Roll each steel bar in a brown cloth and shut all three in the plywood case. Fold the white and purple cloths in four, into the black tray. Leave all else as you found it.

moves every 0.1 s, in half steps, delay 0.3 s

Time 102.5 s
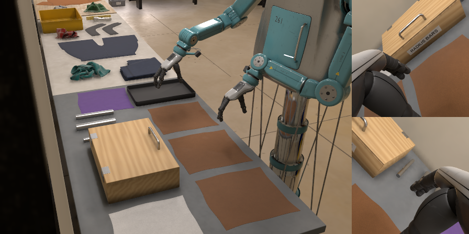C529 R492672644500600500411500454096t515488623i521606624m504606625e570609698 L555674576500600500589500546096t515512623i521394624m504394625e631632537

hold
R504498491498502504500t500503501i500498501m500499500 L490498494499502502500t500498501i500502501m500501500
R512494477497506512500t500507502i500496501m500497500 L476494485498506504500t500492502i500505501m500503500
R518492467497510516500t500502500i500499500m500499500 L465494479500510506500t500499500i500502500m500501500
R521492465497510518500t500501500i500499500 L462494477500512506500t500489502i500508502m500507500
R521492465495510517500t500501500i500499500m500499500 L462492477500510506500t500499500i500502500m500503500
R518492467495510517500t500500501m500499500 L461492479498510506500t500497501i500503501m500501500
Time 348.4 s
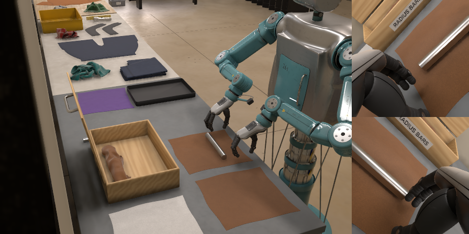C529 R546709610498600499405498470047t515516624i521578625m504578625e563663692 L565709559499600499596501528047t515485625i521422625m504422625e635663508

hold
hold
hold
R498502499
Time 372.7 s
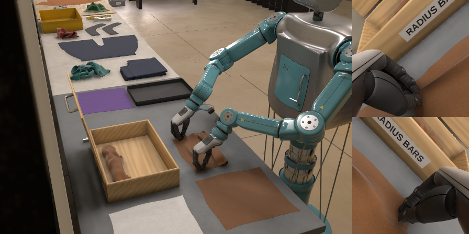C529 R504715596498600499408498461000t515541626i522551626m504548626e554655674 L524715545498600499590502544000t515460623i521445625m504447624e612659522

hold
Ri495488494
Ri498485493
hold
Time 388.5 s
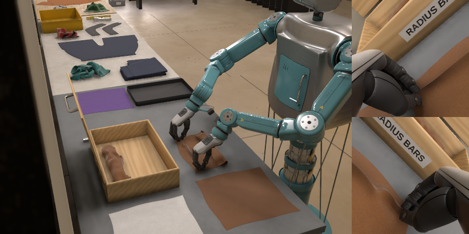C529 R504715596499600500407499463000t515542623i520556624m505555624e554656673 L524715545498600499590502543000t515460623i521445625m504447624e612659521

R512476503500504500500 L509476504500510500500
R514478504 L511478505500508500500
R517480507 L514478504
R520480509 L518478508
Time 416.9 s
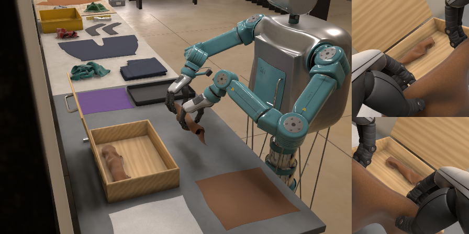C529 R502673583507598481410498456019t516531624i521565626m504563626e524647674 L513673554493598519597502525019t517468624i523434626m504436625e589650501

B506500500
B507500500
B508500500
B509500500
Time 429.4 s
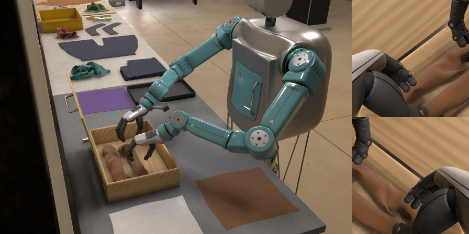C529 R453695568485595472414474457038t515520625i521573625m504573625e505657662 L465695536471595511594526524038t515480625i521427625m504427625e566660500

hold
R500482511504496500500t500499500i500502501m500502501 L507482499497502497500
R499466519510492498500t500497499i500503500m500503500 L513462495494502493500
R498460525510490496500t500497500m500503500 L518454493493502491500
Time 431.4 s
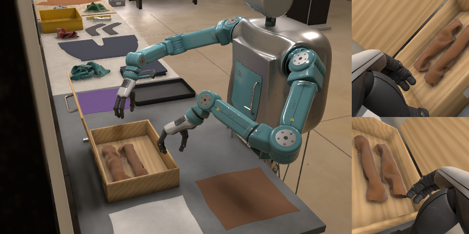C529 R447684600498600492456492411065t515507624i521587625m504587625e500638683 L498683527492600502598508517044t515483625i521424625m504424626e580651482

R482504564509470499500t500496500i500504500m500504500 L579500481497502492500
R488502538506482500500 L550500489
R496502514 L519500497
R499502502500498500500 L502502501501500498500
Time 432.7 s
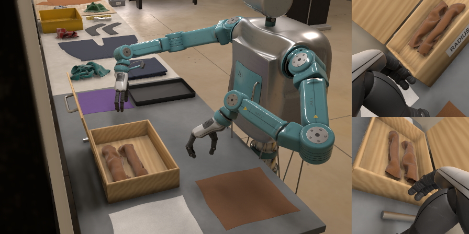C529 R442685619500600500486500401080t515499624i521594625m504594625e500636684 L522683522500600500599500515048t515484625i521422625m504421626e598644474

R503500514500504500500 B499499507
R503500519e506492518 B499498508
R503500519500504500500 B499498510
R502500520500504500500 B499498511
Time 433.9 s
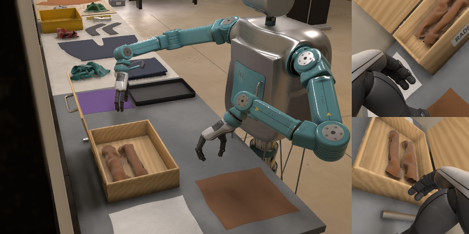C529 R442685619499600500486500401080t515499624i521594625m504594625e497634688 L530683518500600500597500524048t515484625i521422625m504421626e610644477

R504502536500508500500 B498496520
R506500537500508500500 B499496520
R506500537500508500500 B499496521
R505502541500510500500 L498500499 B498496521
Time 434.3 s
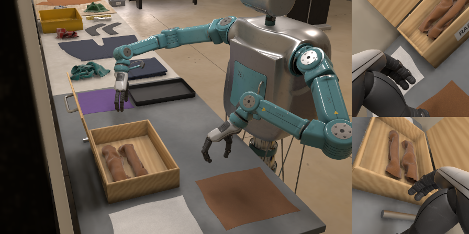C529 R442685619500600500486500401080t515499624i521594625m504594625e495633691 L535683516500600500596500529048t515484625i521422625m504421626e617644479

R506500544500510500500 B498496522
R507498544500510500500 B498496522
R506500542500510500500 B498496523
R506500544500510500500 B498495523
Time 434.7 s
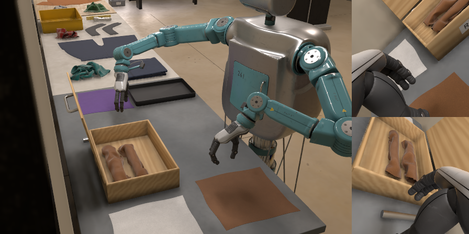C529 R442685619500600500486500401080t515499624i521594625m504594625e493631693 L541683514500600500593500536048t515484625i521422625m504421626e625644483

R506500544500510500500 B498495524
R507500546500510500500 B498495524
R507500544500510500500 B499495524
R507500544500510500500 B499496524
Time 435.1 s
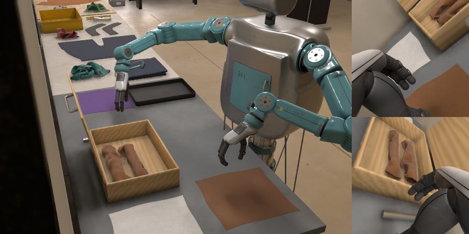C529 R442685620499600500486500401080t515499624i521594625m504594625e491628695 L548683512500600500591500542048t515484625i521422625m504421626e633644487

R505502545501510498500 B498496524
R507500546501510498500 B498495524
R507500546500510500500 B498495524
R505500545500510500500 B498495523
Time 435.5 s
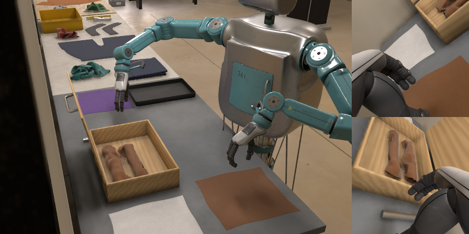C529 R442685619500600500486500401080t515499624i521594625m504594625e488622696 L555683510500600500587500550048t515484625i521422625m504421626e644644494

R506500544500510500500 B498496523
R507500544500510500500 B498496523
R508500542500510500500 B498495523
R506500542500508500500 B498495523
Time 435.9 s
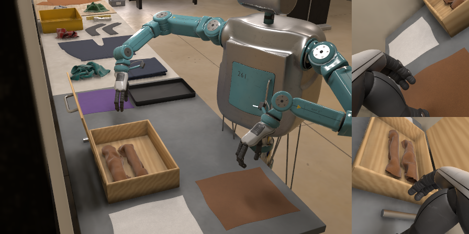C529 R441685620500600500486500401080t515499624i521594625m504594625e486617697 L561683510500600500583500555048t515484625i521422625m504421626e650644498

R506502542501508498500 B498496522
R505500539500510500500 B499496521
R506498537500508500500 B499496521
R503500538500508500500 B498496520
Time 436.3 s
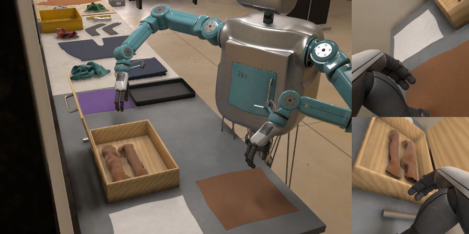C529 R442685620500600500486500401080t515499624i521594625m504594625e483610696 L568683510500600500579500561048t515484625i521422625m504421626e658644505

R503500538500508500500 B498496519
R507500535500508500500 B499496519
R506500533500508500500 B499497518
R505500530500508500500 B499497517
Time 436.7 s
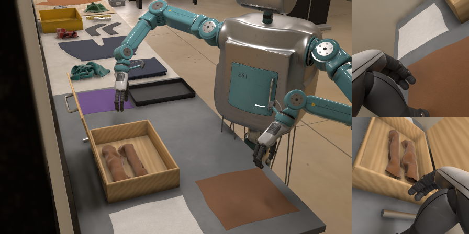C529 R441685620499600500486500401080t515499624i521594625m504594625e481604694 L574683510500600500575500566048t515484625i521422625m504421626e664644511

R505500530501506498500 B499497516
R503500529501506498500 B498497515
R502500527500506500500 B498497514
R504500526500506500500 B499498513
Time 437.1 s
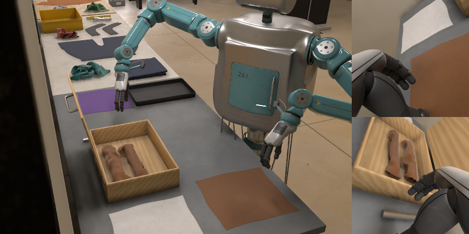C529 R442685620499600500486500401080t515499624i521594625m504594625e480600692 L580683510500600500571500570048t515484625i521422625m504421626e669644516

R504500521500504500500 B500498512
R503500519500504500500 B499498511
R501500518500504500500 B499498509
R501500518500504500500 B499498508
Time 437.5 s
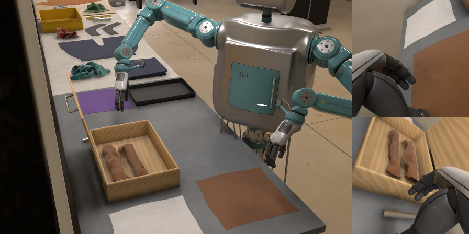C529 R442685620500600500486500401080t515499624i521594625m504594625e479598691 L584683511500600500568500573048t515484625i521422625m504421626e673644521

R503500514500504500500 B500498507
R502500510 B500499506
R501500509500502500500 B499499505
R501500507 B499499504
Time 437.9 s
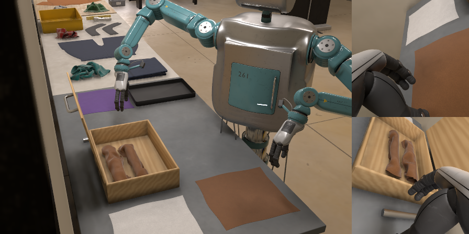C529 R442685620500600500486500401080t515499624i521594625m504594625e478596690 L586683512500600500566500575048t515484625i521422625m504421626e676644524

R500500506
B500500501
hold
hold
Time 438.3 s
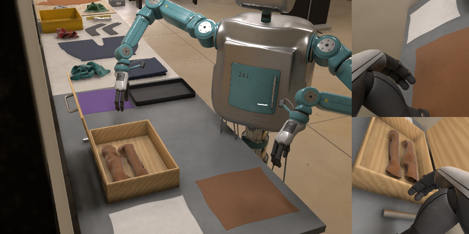C529 R442685620500600500486500401080t515499624i521594625m504594625e478596690 L588683512500600500565500576048t515484625i521422625m504421626e677644526

hold
hold
R480504491500492500500
R460506486500484500500
R451508482500480500500
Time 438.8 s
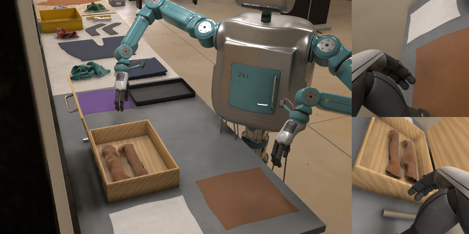C529 R441685620500600500486500401080t515499624i521594625m504594625e478596690 L588683512500600500565500576048t515484625i521422625m504421626e677644526

R453510482500478500500
R458512482500478500500
R459512483500480500500
R461514484500480500500
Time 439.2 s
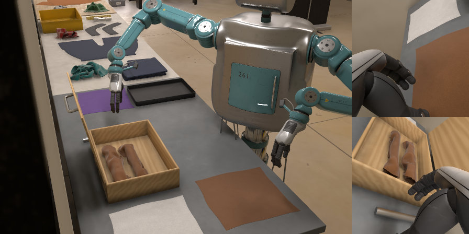C529 R434687617500600500497500400080t515499624i521594625m504594625e473604685 L588683512500600500565500576048t515484625i521422625m504421626e677644526

R465516485502480501500
R469518487502480501500
R473518487500480500500
R479520489500480500500
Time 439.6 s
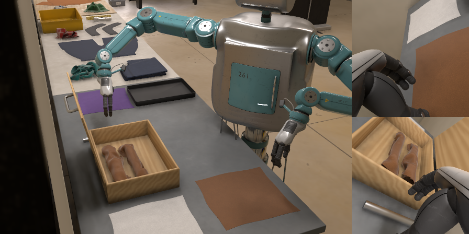C529 R426689614500600500511500401080t515499624i521594625m504594625e468610680 L588683512500600500565500576048t515484625i521422625m504421626e677644526

R482520492500480500500
R485520494499480502500
R490522494499482502500
R495524496502488501500
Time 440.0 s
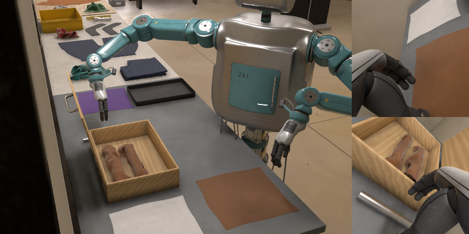C529 R420693611501600500526500403080t515499624i521594625m504594625e464617671 L588683512500600500565500576048t515484625i521422625m504421626e677644526

R497524497
hold
R500504500
R500500500
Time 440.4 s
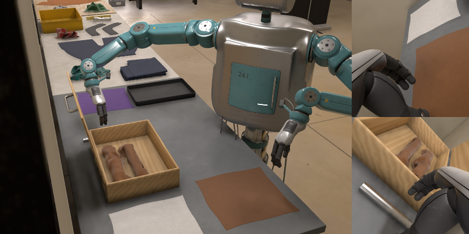C529 R418698610500600500538500408080t515499624i521594625m504594625e461623663 L588683512500600500565500576048t515484625i521422625m504421626e677644526

hold
hold
R500522496
R500542494
R501546492
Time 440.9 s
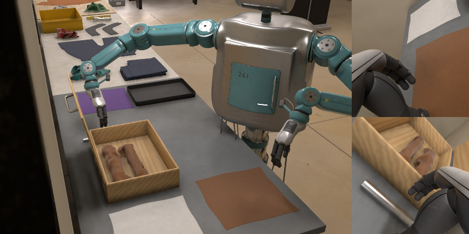C529 R418699610500600500538500408080t515499624i521594625m504594625e461623662 L588683512500600500565500576048t515484625i521422625m504421626e677644526

R500540494
R502534496
R502528496
R499524497
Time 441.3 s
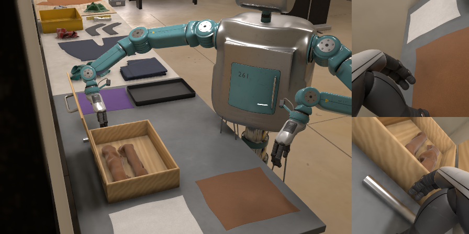C529 R418706609500600500538500408080t515499624i521594625m504594625e461627659 L588683512500600500565500576048t515484625i521422625m504421626e677644526

R499520497
R501516498
R501512498
R500506500
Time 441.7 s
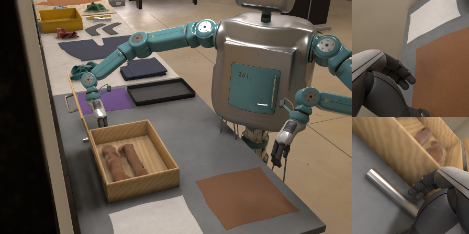C529 R418713608500600500538500408080t515499624i521594625m504594625e461632655 L588683512500600500565500576048t515484625i521422625m504421626e677644526

R500502500
hold
hold
Rt500505500i500495500m500495500
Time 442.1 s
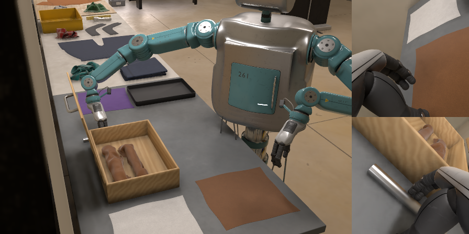C529 R418715608500600500538500408080t515499624i521594625m504594625e461633654 L588683512500600500565500576048t515484625i521422625m504421626e677644526

hold
Rt500505500i500495500m500495500
Rt500505500i500495500m500495500
Rt500505500i500495500m500495500
Rt500505500i500499500m500495500
Rt500504500i500501500m500501500
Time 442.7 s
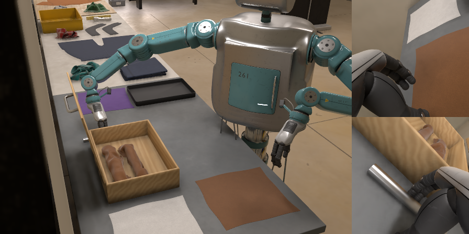C529 R418715608500600500538500408070t515504624i521589625m504589625e461633654 L588683512500600500565500576048t515484625i521422625m504421626e677644526

Rt500504500
Rt500504500
Rt500504500
Rt500504500
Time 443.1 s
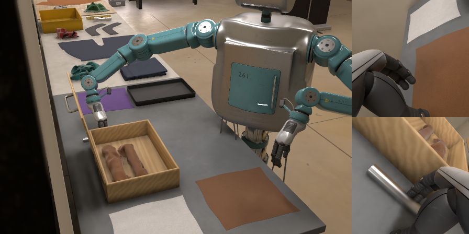C529 R418715608500600500538500408062t515511624i521588625m504588625e461633654 L588683512500600500565500576048t515484625i521422625m504421626e677644526

Rt500504500
hold
Rt500503500
Rt500503500
hold
Rt500503500
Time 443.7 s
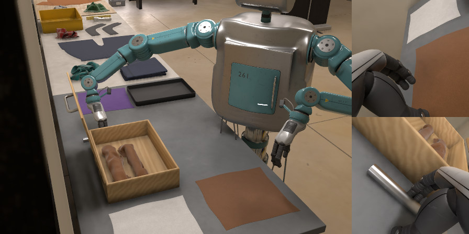C529 R418715608500600500538500408057t515517624i521588625m504588625e461633654 L588683512500600500565500576048t515484625i521422625m504421626e677644526

hold
Rt500503500
hold
Rt500503500
hold
Rt500503500
hold
Rt500503500
hold
Rt500503500
R500502500
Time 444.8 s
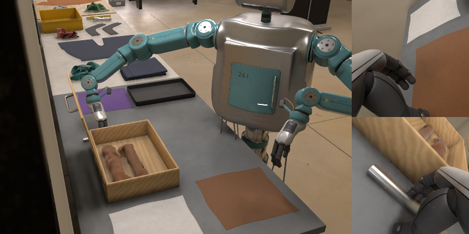C529 R418715608500600500538500408050t516523625i521588625m504588625e461633654 L588683512500600500565500576048t515484625i521422625m504421626e677644526

Rt499503500
Rt499503500
hold
Rt500504499
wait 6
Rt501508498i500491500m500496500
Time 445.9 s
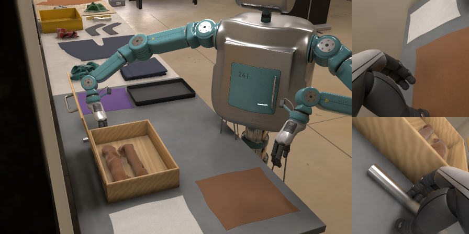C529 R418715608500600500538500408045t515528624i521588625m504588625e461633654 L588683512500600500565500576048t515484625i521422625m504421626e677644526

Rt502521493i500482499m500491499
Rt503530487i499475497m500487498
Rt502523489
Rt502518492i499482496m500489499
Rt502516493i500481495
Rt502517493i500480495m500492499
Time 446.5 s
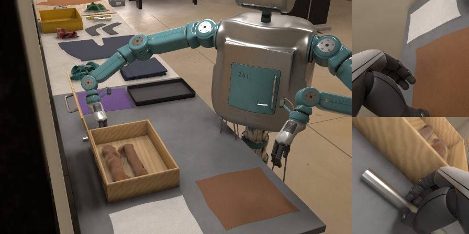C529 R418715608500600500538500408015t517546618i521575625m504578624e461633654 L588683512500600500565500576048t515484625i521422625m504421626e677644526

Rt502519491i500479494m500491498
hold
Rt503520490m501490498
hold
hold
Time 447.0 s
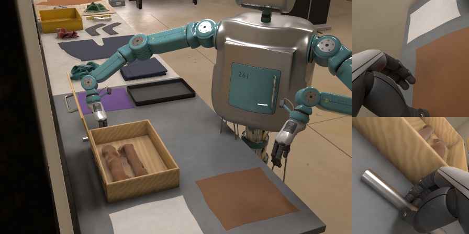C529 R418715608500600500538500408013t517547619i521574625m504575624e461633654 L588683512500600500565500576048t515484625i521422625m504421626e677644526

R497504507
R495504513500498500500
R493504517500496500500
R493504517
R495504513502498501500
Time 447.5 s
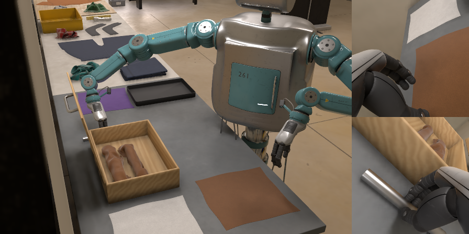C529 R418715608500600500538500408013t517547620i521574625m505575625e461633654 L588683512500600500565500576048t515484625i521422625m504421626e677644526

R496504509502496501500
hold
hold
hold
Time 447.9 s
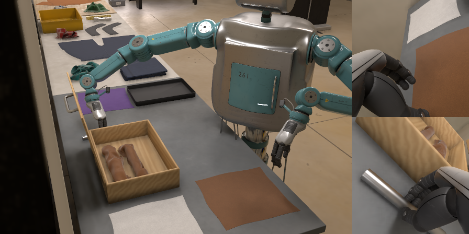C529 R417715611500600500541500409013t517547620i521574625m505575625e461634653 L588683512500600500565500576048t515484625i521422625m504421626e677644526

R498502504t502515493i499484497m500493498
Rt500505498i500494499m500497499
Rt500499500i500501500m500501500
Rt500499500i500501500m500501500
Rt500498500i500501500m500501500
Rt500498500i500501500m500502500
R499502502t500497500i500501500
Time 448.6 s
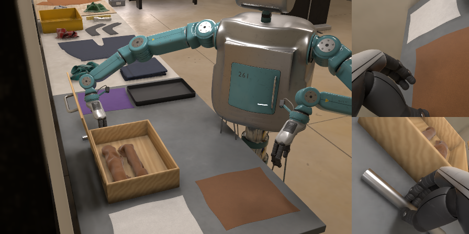C529 R417715611500600500542500409015t517547620i521576625m504576625e461634653 L588683512500600500565500576048t515484625i521422625m504421626e677644526

Rt500498500i500501500m500502500
Rt500498500i500501500
R501500498
R502500496i500501499
